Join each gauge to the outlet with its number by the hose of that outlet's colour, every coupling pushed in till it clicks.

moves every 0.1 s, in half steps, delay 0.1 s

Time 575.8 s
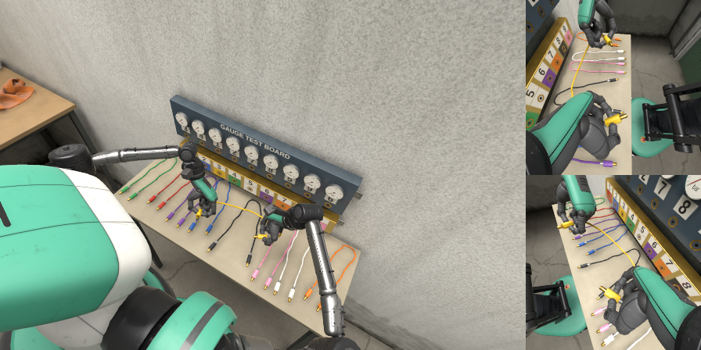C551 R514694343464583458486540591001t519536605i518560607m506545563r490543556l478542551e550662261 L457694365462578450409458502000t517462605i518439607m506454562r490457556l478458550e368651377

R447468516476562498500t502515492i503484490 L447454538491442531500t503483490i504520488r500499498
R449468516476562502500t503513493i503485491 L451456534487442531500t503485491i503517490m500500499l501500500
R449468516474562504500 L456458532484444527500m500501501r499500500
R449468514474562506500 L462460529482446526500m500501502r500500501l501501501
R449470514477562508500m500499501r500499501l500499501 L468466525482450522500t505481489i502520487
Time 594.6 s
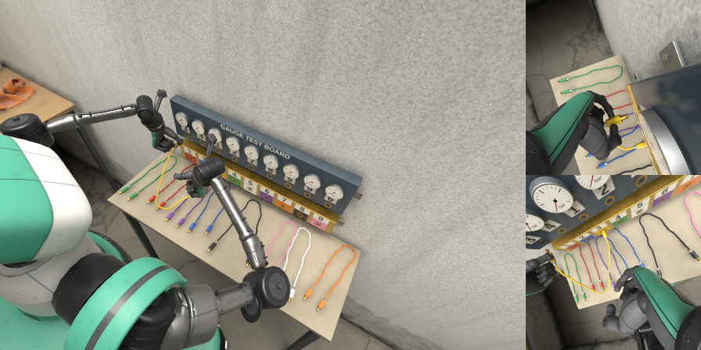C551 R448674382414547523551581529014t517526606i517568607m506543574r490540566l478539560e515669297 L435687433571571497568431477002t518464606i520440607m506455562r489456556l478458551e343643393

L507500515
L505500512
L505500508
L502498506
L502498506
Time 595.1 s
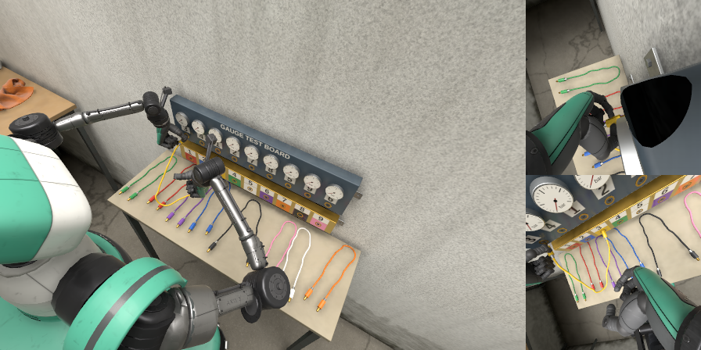C551 R448674381414547523551581529014t517526606i517568607m506543574r490540566l478539560e515669297 L437687437570571497569431478002t518464606i520440607m506455562r489456556l478458551e346643394

L502498506
Lt504483491i502517490m500500501
Lt505480488i503520487
L502500504t505477485i504522484
Lt505474482i506524482
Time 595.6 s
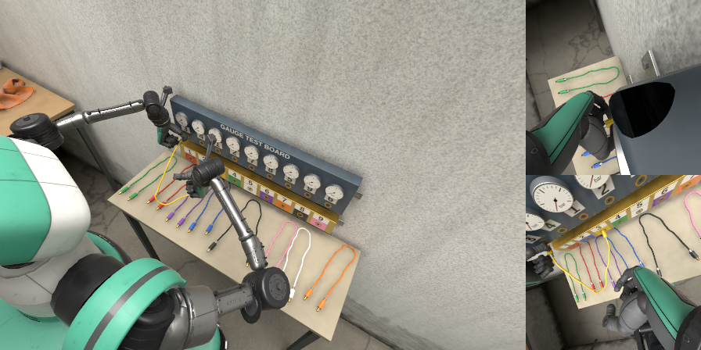C551 R448674381414547523551581529014t517526606i517568607m506543574r490540566l478539560e515669297 L437687437570571497569431478002t519464605i518440607m506455563r489456556l478458551e346643394

Lt505472480i507526480
Lt505470477i507528477
hold
Li508529476
Lt506472478
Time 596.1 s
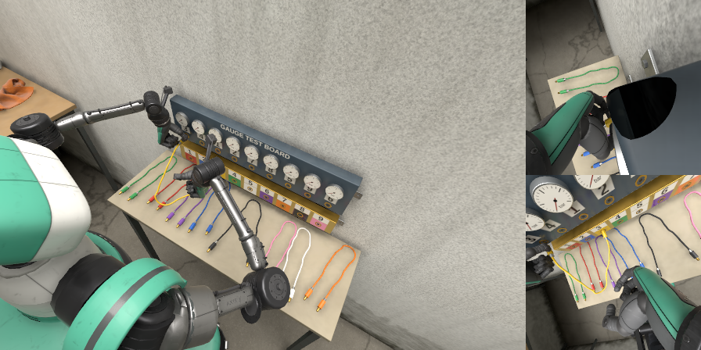C551 R448674381414546523551581529014t517526606i517568607m506543574r490540566l478539560e515669297 L437687437570571497569431478000t518462604i518439607m506455563r489456556l478458551e346643394

hold
Lt505473480
hold
hold
hold
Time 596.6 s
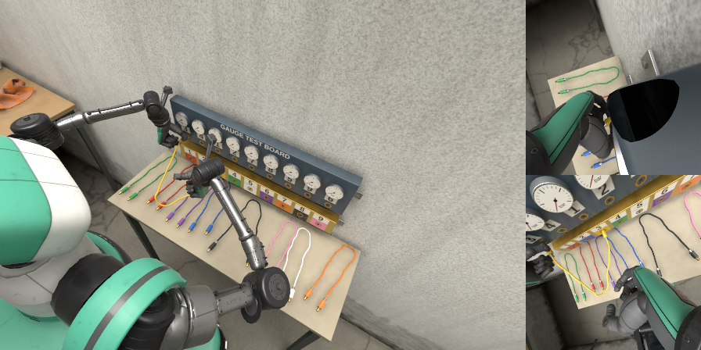C551 R448674381414547523551581529014t517526606i517568607m506543574r490540566l478539560e515669297 L437687437570571497569431478000t520460604i518437607m506455563r489456556l478458551e346643394

hold
L498500496t503475481i508532474
L493500487
L488500479t503476483i508531476
L486498473t502480487i507528480m500500498r500500499l500499499
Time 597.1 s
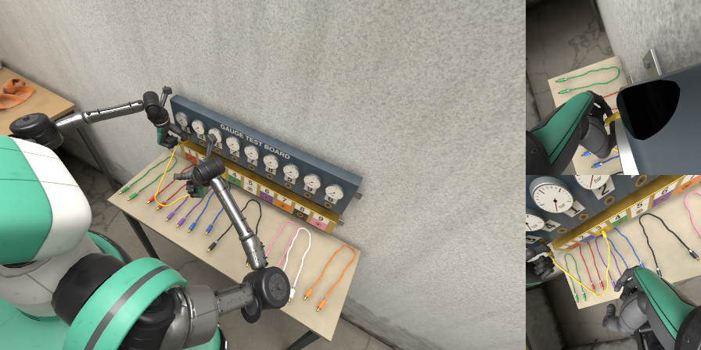C551 R448674381414546523551581529014t517526606i517568607m506543574r490540566l478539560e515669297 L436687436570571497569431478000t520460604i518437607m506455563r489456556l478458551e344643393

L486498471t501483490i506525483r500499498l500499498
L486498473t501487493i505522487m500499497
L491500485t500490496i504518490m500500499
L498500494t500488494m500500501l500500501
Lr500500501
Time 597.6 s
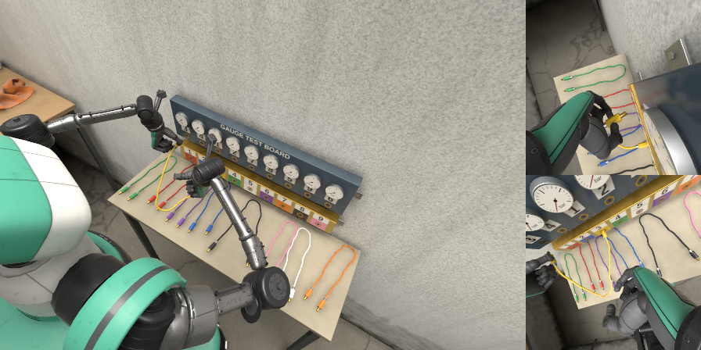C551 R448674381414546523551581529014t517526606i517568607m506543574r490540566l478539560e515669297 L433687430570571497569431478002t519464606i518440607m506454561r490456554l477457549e340643392

hold
hold
hold
L503498510504512500500
L506496520506524498500
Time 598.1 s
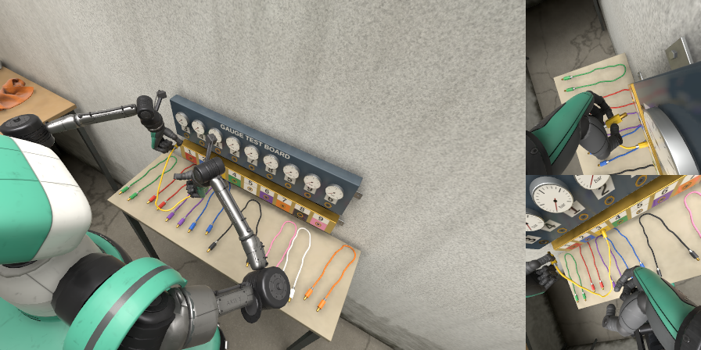C551 R448674381414547523551581529014t517526606i517568607m506543574r490540566l478539560e515669297 L434687431570571496568431475002t519464606i518440607m506454561r490456555l477457550e340643392

L506496526506528496500t501486492i503516491m500501501r500501500l501501501
L506496524506526496500
L505496518506516498500
L507498513
L507498509e508492503
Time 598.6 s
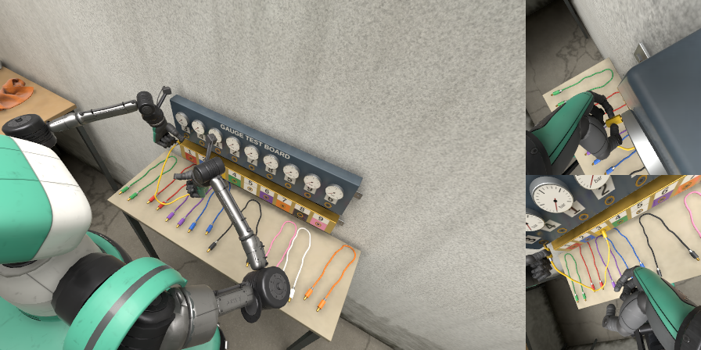C551 R448674381414547523551581529014t517526606i517568607m506543574r490540566l478539560e515669297 L436686436571569486560431461002t518464606i520440607m506455562r490457556l478458551e342643392

L504498506500500500500
L502498506
L502502506
L502500506
L502498506
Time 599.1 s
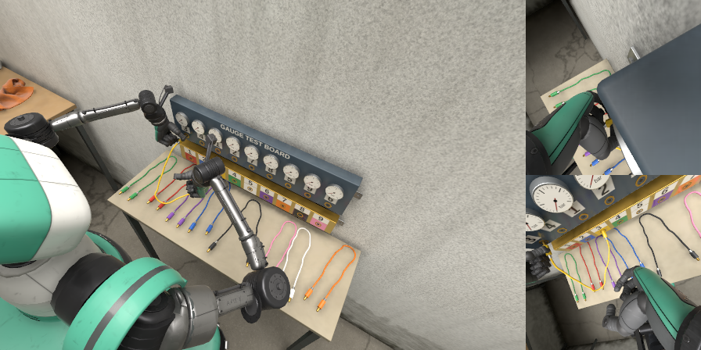C551 R448674381414547523551581529014t517526606i517568607m506543574r490540566l478539560e515669297 L436686437571569486560430461002t518464606i520440607m506455562r490457556l478458551e343642393

Lt503482490i502518488
Lt504479487i502521485
Lt505476484i504523483
L502500502t506473481i506525480
Lt506471478i506527477
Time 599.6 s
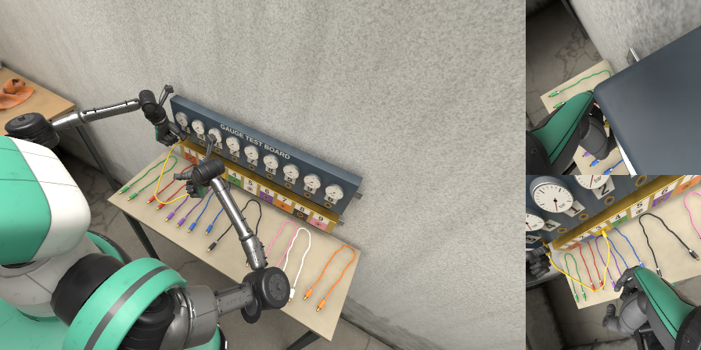C551 R448674381414547523551581529014t517526606i517568607m506543574r490540566l478539560e515669297 L436686438571569486560430461001t517464605i518440607m506455562r490457556l478458551e343642393

Lt507470477i507528476
hold
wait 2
L502498504
L503500508
hold
